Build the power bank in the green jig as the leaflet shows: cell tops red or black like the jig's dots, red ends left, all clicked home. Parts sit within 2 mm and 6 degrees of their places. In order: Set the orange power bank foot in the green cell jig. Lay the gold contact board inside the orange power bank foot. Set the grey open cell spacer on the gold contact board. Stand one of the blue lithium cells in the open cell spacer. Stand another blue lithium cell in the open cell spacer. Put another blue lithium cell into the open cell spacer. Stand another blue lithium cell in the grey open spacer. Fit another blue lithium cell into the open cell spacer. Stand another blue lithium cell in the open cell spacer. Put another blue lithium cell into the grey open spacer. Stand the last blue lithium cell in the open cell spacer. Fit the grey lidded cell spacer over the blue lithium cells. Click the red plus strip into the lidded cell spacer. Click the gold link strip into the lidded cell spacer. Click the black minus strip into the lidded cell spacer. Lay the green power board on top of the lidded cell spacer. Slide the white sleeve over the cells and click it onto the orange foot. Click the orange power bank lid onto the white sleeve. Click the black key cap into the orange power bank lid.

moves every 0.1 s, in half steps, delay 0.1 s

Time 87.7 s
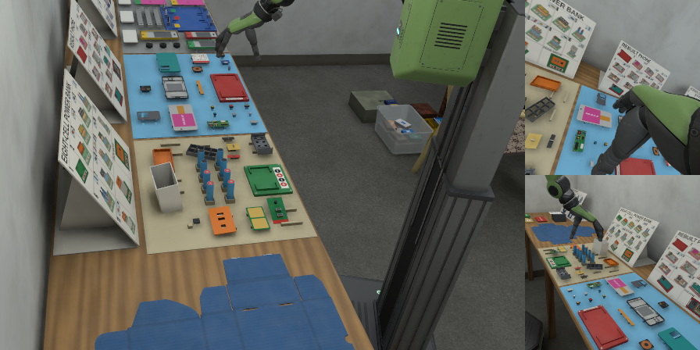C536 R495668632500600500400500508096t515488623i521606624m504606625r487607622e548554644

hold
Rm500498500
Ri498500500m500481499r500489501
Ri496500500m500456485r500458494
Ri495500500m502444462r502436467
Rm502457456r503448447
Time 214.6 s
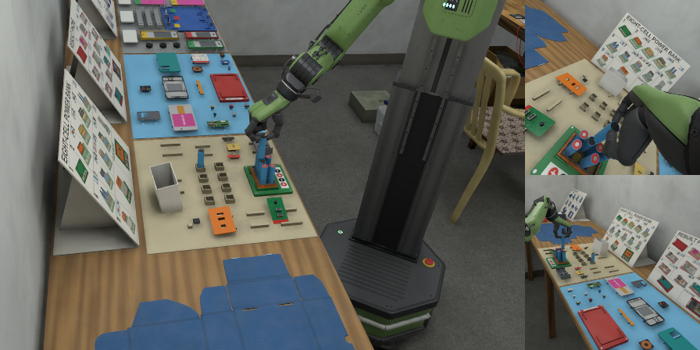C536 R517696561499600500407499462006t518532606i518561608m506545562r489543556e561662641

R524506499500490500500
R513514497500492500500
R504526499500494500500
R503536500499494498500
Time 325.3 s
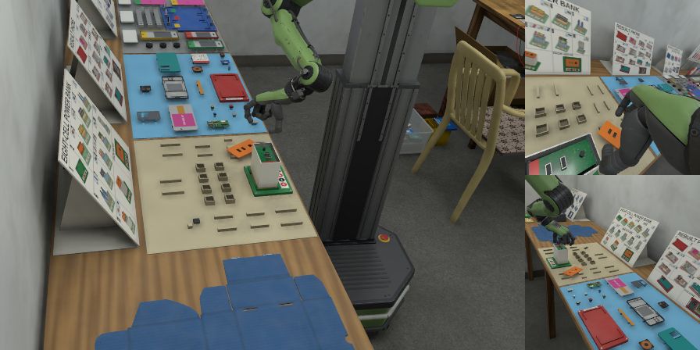C536 R513697582482597486418493556035t515512611i515581612m506544574r490540566e522629638

B500500448
B500500461
R500500500 B500500478
hold
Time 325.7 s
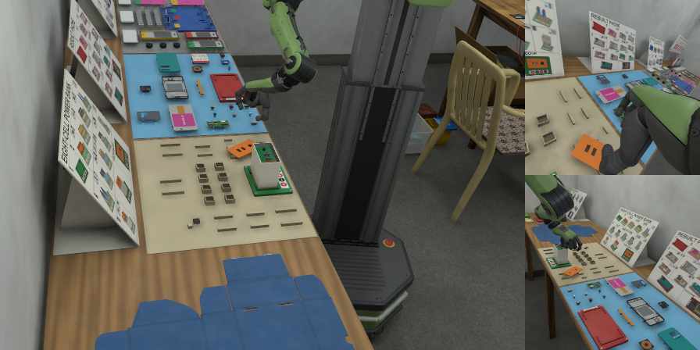C536 R505697598480597489426493567035t515512611i515581612m506544574r490540566e523629653

R502500496
hold
hold
hold
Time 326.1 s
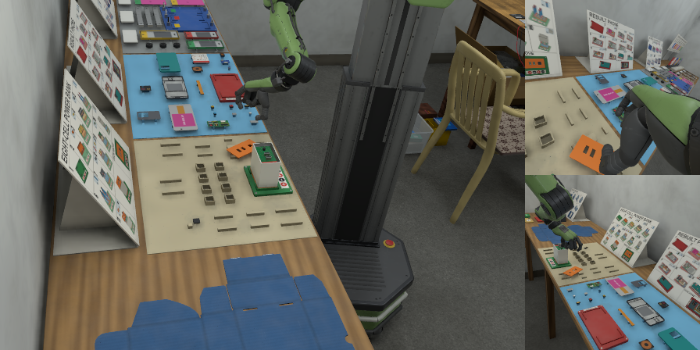C536 R506697598480597489427493568035t515512611i515581612m506544574r490540566e523630654

R500516500500500497500t500499502i500501502
R500534500502502496500
R497552500504504492500i500501502
R497564500503504490500
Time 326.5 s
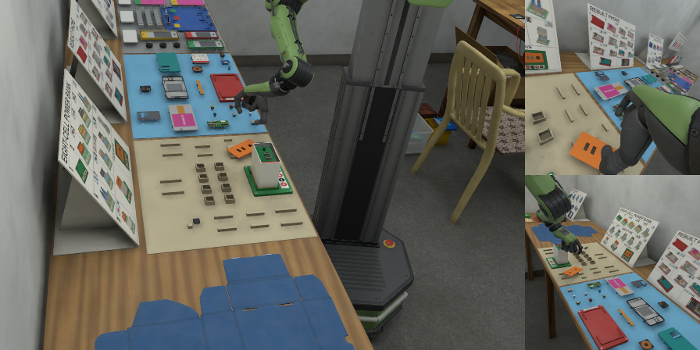C536 R505701598482598490427494568037t515511612i515582613m506544574r490540566e525631654

R498568501503502490500
R498564501503502490500
R500552500504502492500
R500538500504502495500
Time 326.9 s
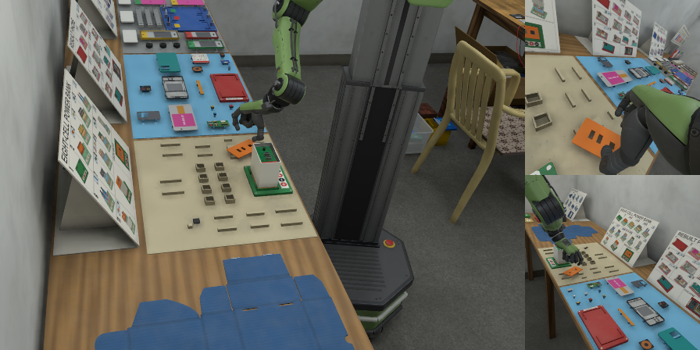C536 R505715598489599493428497570037t515511613i515583614m506544574r490540566e530637650

R500520500
hold
hold
R500508500497500500500
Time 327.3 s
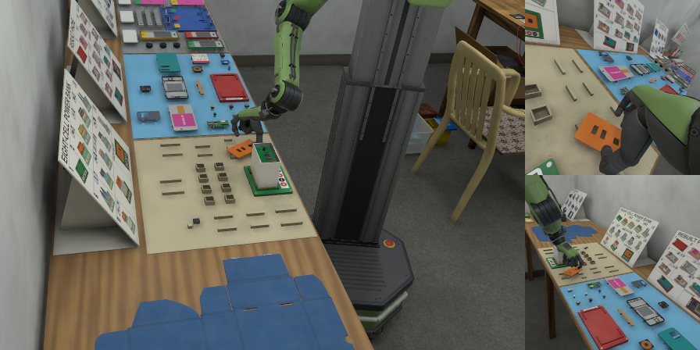C536 R505721598492599494429498570037t515511613i515583614m506544574r490540566e533639648

R499518498496498498500
R499520498498498497500
R500518500500500497500
R500514500
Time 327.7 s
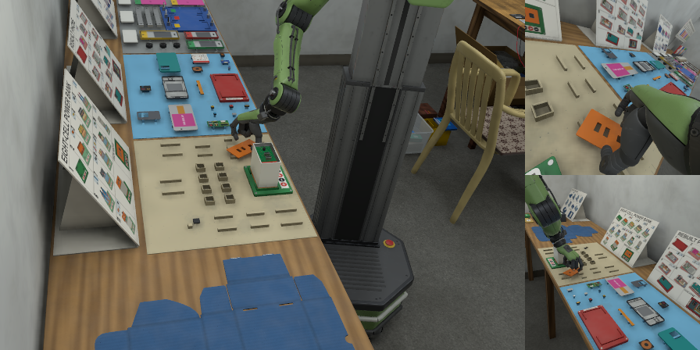C536 R505724598493600493428500570037t515511613i515583614m506544574r490540566e533639647

R500510500502500499500t500501499i500499500
R502508499502500499500t500504499i500496499m500500499r500500499
R502506499502500499500t500502496i500497496m500499500r500499500
R500504500t500505499i501495499m500500499r500500499
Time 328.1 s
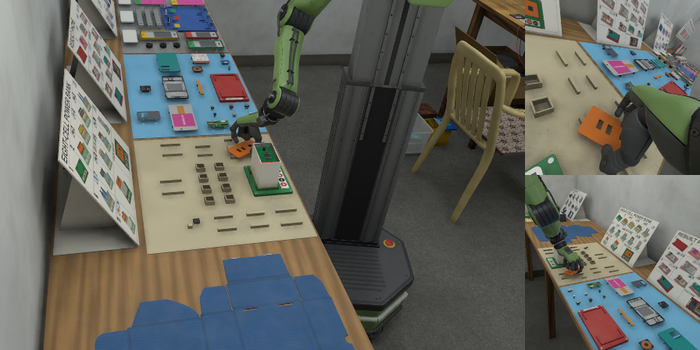C536 R505727598495600494429500570034t515513612i515580613m506544574r490540566e534641646

R500504500t500510498i501490498m500500497r500500497
R500502500t500501501i500499500m500501500r500501500
Rt500503500i500497499m500500499r500500499
Ri500496498m500500498r500500499
Rt500504499r500500497
R500500500t501505499i501495498m500500497
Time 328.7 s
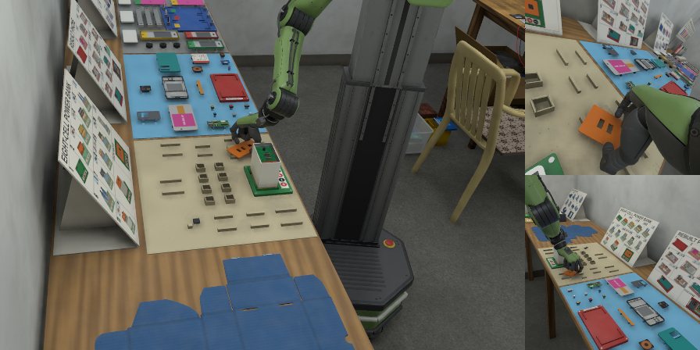C536 R505727598495600494429500570031t515515611i515578611m506544572r490540564e534641645

R500498500t501506499m500500498r500501498
R500496500t500507498i501493498m500500498r500501498
R498492501t500508498m500500498
R500490500498500501500t500509498i501492498
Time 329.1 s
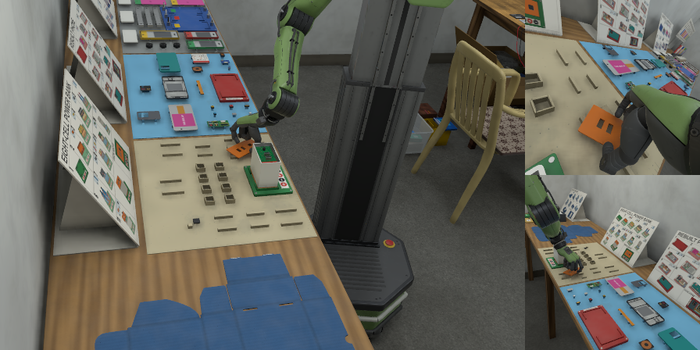C536 R505727598495600494429500570031t516515611i516578611m506544569r490541561e534641645

R500488500497500502500i501491498r500500499
R500484500497500502500t500510498m500500499
R500476500497500502500t500511498i501490497r500500499
R501478502497500502500
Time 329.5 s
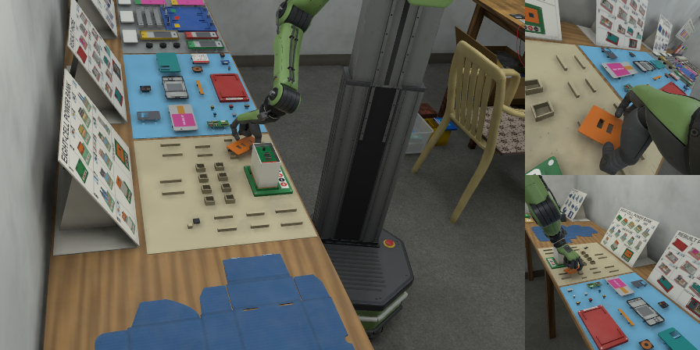C536 R505723598493599492428500570031t515515610i515578611m506544567r490541560e533640647

R501488502498500501500t501512497i502488496m500501498r500501499
hold
Rt501514497i502487496r500501498
hold
R502490496500496500500t500516496i502486496m500500499
